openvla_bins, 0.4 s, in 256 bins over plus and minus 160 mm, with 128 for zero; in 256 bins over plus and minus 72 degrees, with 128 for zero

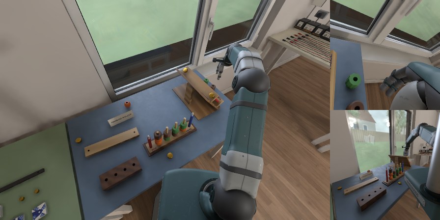R 362 -237 922, -4 69 72, 26 -69 67, 52, tips 15 13 124, 24 80 125, 6 80 125. Base. Camera 1530, 0 -58 -81

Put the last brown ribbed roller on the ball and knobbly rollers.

128 152 164 128 128 128 139 128 128 128 128 128 128 128 128 128 128 128 128
